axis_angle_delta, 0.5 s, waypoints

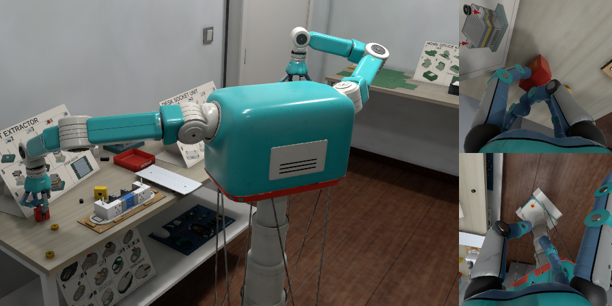R 354 -272 359, 0 0 -100, -100 0 0, 19, tips 0 -16 123, 93 0 111, 0 16 123, -96 0 108. L 324 703 50, 1 0 -100, 36 -93 0, 0, tips 0 -17 98, 17 0 124, 0 -19 87, -17 0 124. Base. Camera -1192 727 912, 82 -39 -41, -41 -91 4

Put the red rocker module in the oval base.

right position: 0.0 0.0 0.0; gripper: 1.9; thumb: 0.0 0.0 0.0; index: 0.3 0.0 -0.3; middle: 0.0 0.0 0.0; ring: 0.0 0.0 0.0
left position: -2.1 -3.1 7.5; rotation: 0.03 -0.01 1.00 29.9; thumb: 0.0 -0.4 -0.9; index: -0.7 0.0 -0.3; middle: 0.0 0.0 0.4; ring: 0.7 0.0 -0.3
base: 0.0 0.0 0.0
